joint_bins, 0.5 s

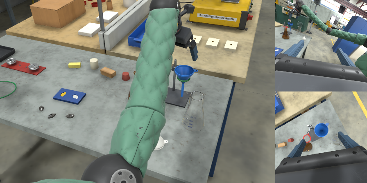R joints 70 37 -42 62 44 -86 -156, 1075 -510 1121, 45 -13 -88, -26 -97 1, 110. L joints 37 52 -29 123 126 -48 141, 639 127 1205, 3 -100 -7, -99 -4 15, 110. Torso joints 720. Camera 280 -718 1585, 71 34 -62, 40 -91 -3

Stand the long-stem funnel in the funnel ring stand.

128 129 128 129 128 127 128 254 128 128 128 128 128 128 128 255 128
